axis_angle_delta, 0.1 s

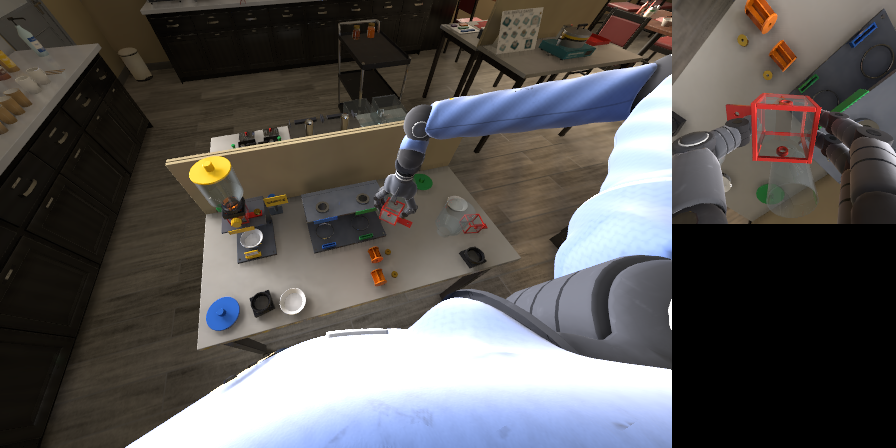R 586 -377 233, 1 0 -100, 72 69 0, 64, tips 0 -44 176, 15 43 178, -15 43 178. Base. Head -15 56. Camera 125 -27 934, 54 -14 -83, -26 -97 0

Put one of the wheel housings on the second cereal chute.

position: 1.5 4.8 1.4; rotation: 0.02 0.06 1.00 9.5; gripper: 4.9; thumb: 0.0 2.3 -0.5; index: 0.0 -1.8 -0.3; middle: 0.0 -1.8 -0.3
base: 0.0 0.0 0.0
